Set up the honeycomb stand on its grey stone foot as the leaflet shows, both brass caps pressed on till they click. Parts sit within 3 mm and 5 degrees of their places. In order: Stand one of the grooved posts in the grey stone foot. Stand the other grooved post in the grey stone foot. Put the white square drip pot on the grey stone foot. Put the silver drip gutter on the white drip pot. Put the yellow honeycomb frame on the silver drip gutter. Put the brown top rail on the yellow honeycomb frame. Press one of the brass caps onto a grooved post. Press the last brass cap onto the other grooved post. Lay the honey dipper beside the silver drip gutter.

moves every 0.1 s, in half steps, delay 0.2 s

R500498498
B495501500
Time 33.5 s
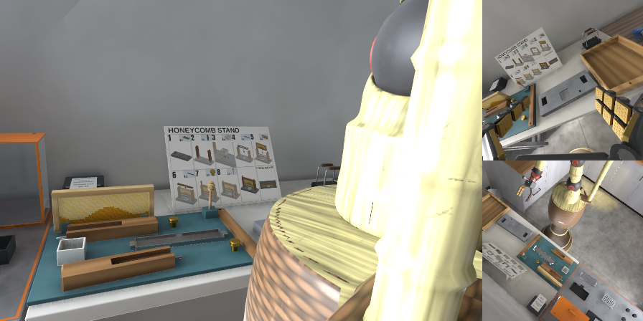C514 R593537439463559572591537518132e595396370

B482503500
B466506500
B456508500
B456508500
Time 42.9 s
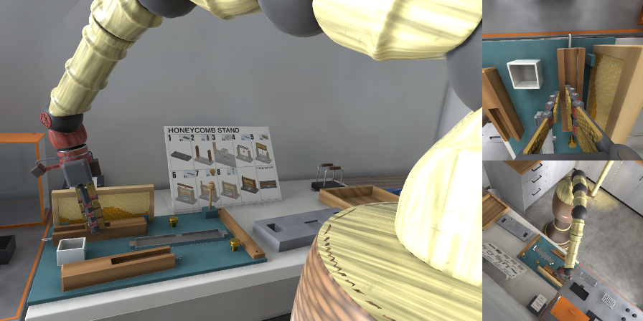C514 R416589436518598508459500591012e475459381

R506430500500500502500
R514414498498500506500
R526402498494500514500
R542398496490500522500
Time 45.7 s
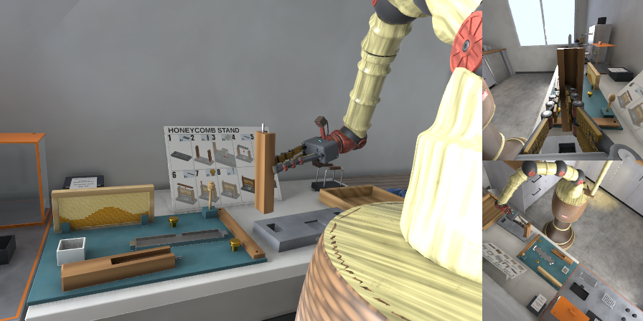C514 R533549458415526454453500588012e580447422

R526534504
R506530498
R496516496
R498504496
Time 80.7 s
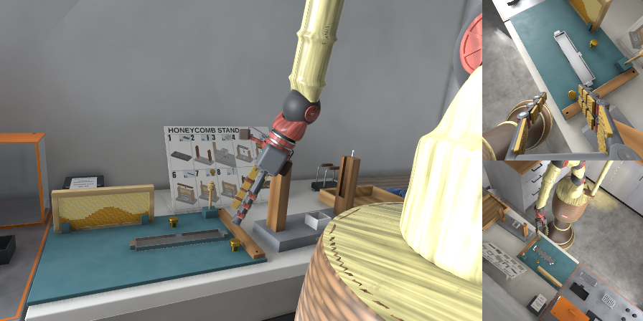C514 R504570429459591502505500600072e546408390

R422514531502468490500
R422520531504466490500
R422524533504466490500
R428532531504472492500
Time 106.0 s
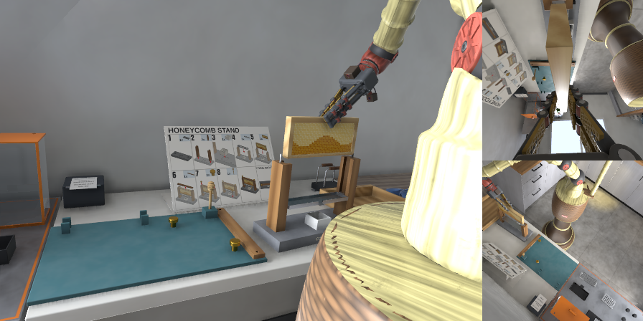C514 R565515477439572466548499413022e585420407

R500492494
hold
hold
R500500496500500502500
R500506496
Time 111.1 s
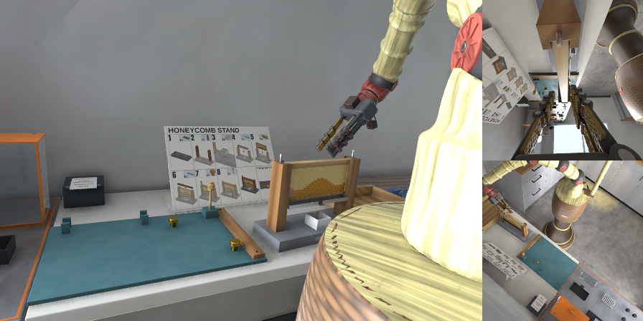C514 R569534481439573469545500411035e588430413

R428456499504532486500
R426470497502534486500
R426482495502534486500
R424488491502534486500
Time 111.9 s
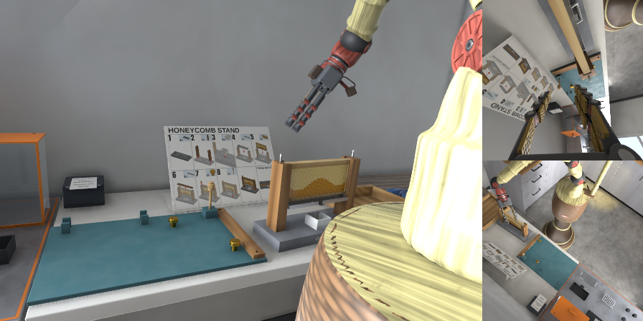C514 R540520482447585500500500400054e570404393

R428522477498534488500
R432528477496532488500
R436536473496532486500
R440544473496534486500
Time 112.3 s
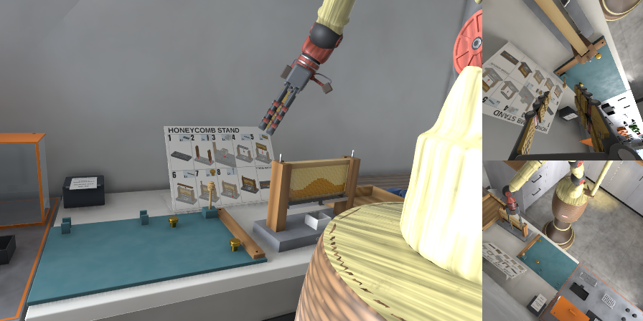C514 R523523479457590511475500403054e560399386

R446550469494534488500
R454556470492534488500
R462562470492534488500
R470566470492534490500
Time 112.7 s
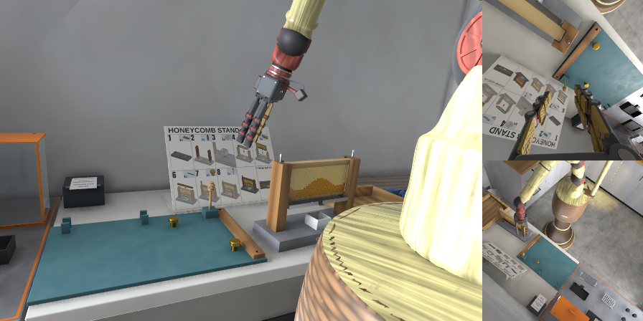C514 R510533474470594517452500412054e550399384

R480570468492534490500
R488572470492534490500
R496576472490534490500
R502576474490534492500
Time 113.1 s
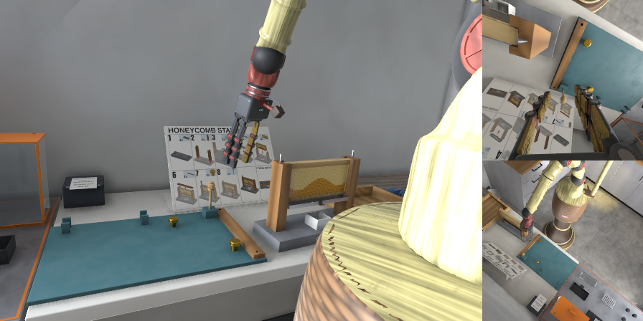C514 R504548468482597517432500427054e541404388

R508580478488534492500
R510582480488532492500
R512586482490528494500
R512586488494520496500
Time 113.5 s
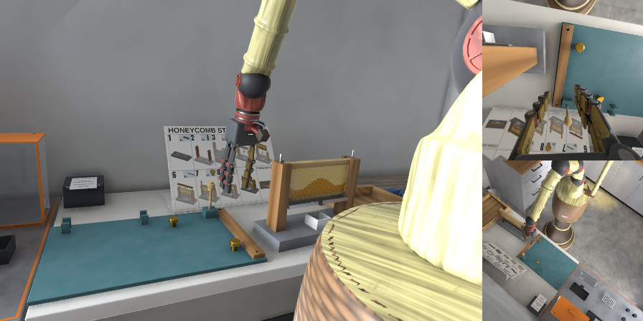C514 R503565463492599512416500446054e534413395

R510574492496512498500
R504552496
R500528498
R500510496
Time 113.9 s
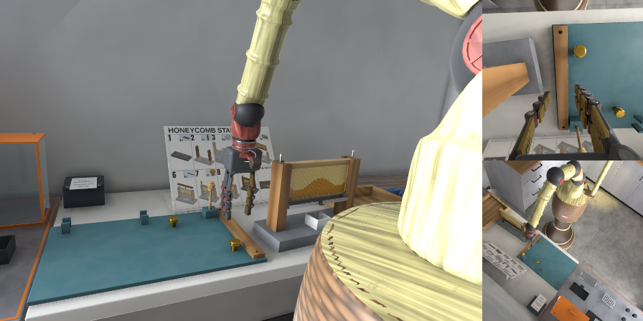C514 R506584461497600507409500459054e530426403

hold
R500496496
hold
hold
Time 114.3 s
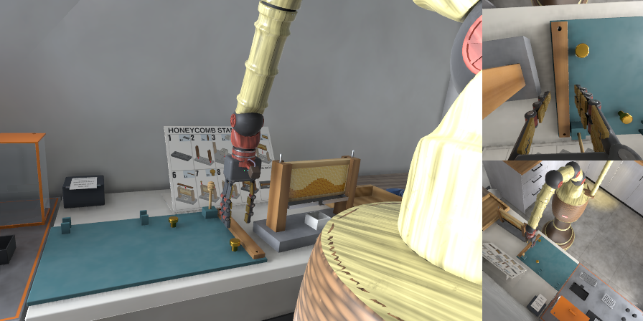C514 R506588461497600507408500460054e529429405

R500498498
hold
R500498498
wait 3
R502506498
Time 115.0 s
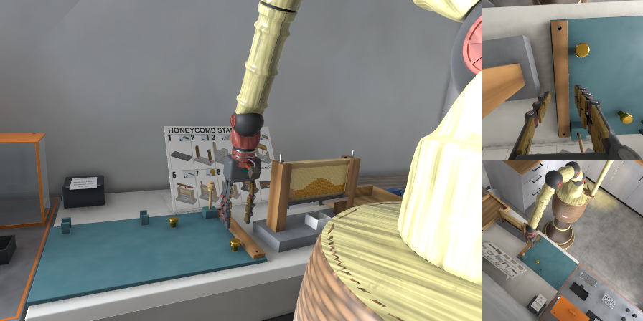C514 R506588461497600507408500460054e529429405

R502518500
R502524498
R498518500
R500508498
hold
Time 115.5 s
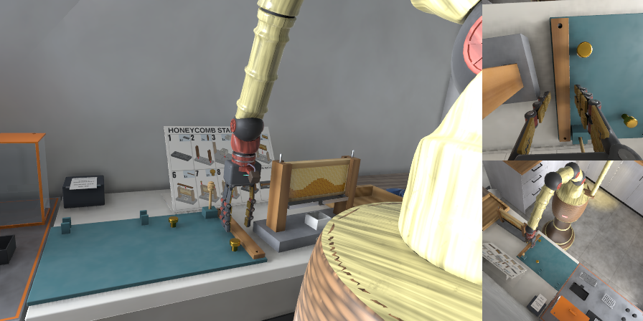C514 R506592461497600507408500460054e529432407

hold
R500496498502500502460
R500498498500500500460
R500496498500500500460
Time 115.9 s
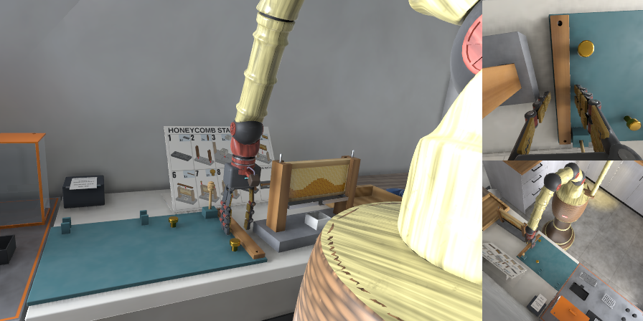C514 R506593461497600507408500460054e529433407

R498496498
hold
R500496496500500500460
R500496498500500500461
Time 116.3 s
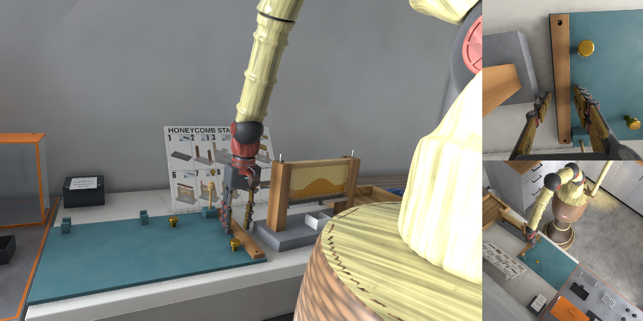C514 R506593462497600507408500460047e529433407

R500496498
hold
hold
hold
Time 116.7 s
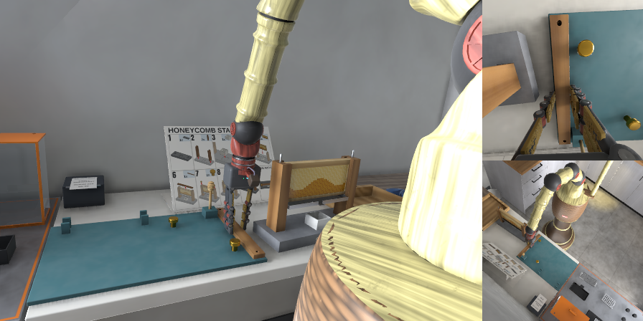C514 R506594461497600507408500460031e529433407

hold
R500476496
R500454498
R500428500500504500500
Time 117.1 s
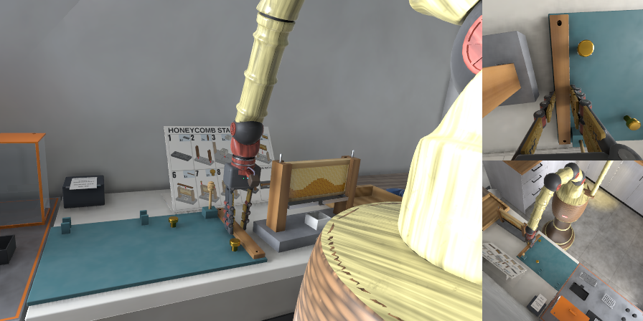C514 R506594461497600507408500460031e528433407

R500412502500510500500
R498400506500522500500
R496396510500532500500
R496396512500536500500
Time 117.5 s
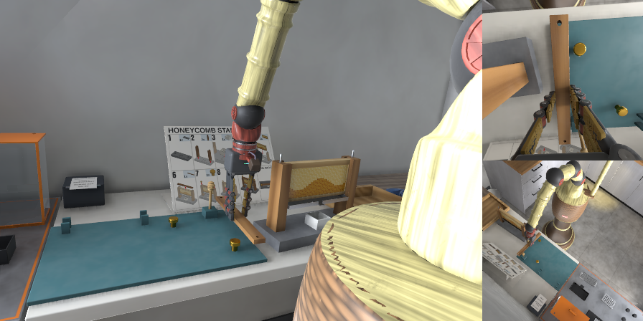C514 R506581462497600508407500463031e531424402

R498398514498538500500
R500398516498538500500
R504398520500538500500
R508400520500538500500
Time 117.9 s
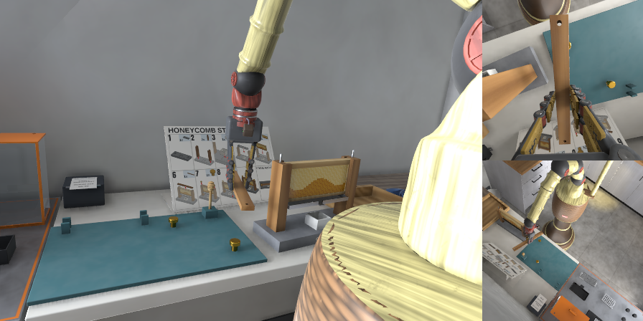C514 R505560465498600508401499487031e534412394

R512402520500538500500
R520406522500538500500
R530408524500538500500
R546416520500538500500
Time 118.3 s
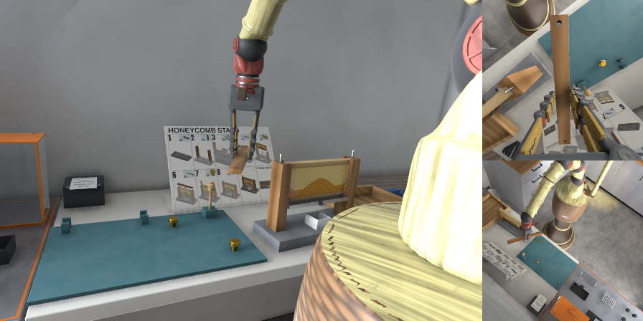C514 R507539469500600508401499515031e537403387

R560426519500538498500
R572440515500536498500
R582456513500536500500
R590470507500538500500
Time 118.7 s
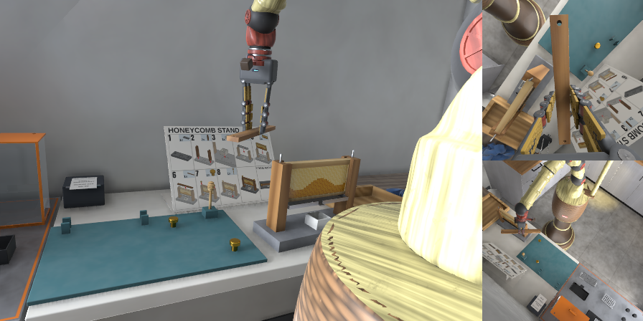C514 R516522474502600508409499542031e543397383

R594482503500538500500
R594492499500538498500
R594500497500538498500
R594510495500538498500
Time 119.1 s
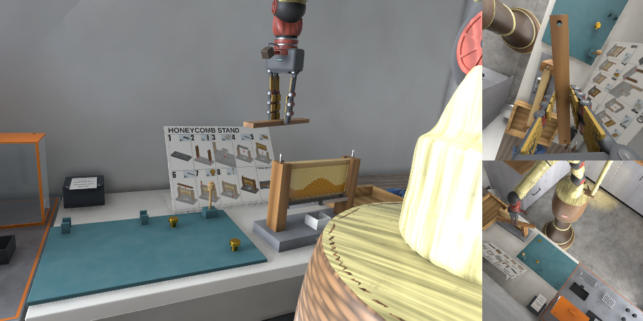C514 R534516477504600507424498565031e551395382

R592522495500536500500
R578540495500528500500
R558552495500518498500
R532552494
